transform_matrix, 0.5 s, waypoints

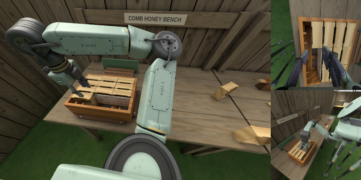R 485 305 191, 16 0 -99, 99 0 16, 46. Base. Head 8 49. Camera 233 11 519, 65 9 -75, 14 -99 0
matrix: -0.002 0.987 0.161 0.485 1.000 0.002 0.003 0.305 0.002 0.161 -0.987 0.191; gripper: 0.046
base: 0.000 0.000 0.000
head: 0.142 0.850

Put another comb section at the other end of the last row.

matrix: -0.004 0.992 0.124 0.472 1.000 0.005 -0.007 0.101 -0.008 0.124 -0.992 0.192; gripper: 0.059
